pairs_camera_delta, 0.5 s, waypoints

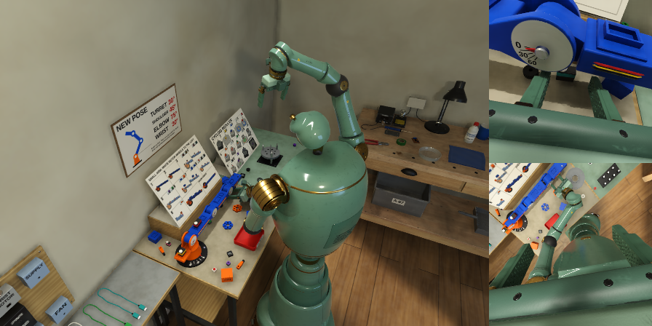R 114 -262 1365, -10 68 73, 83 -35 44, 110. L -74 176 1872, -83 12 54, 39 -57 73, 53. Base. Camera 1354, -1 -79 -62

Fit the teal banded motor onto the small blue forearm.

R: position x=+0 y=+0 z=+0 | L: position x=-35 y=+21 z=+28 rotation rx=+0.0 ry=-0.8 rz=-0.5 | base forward=+0 left=+0 turn_left=+0.0
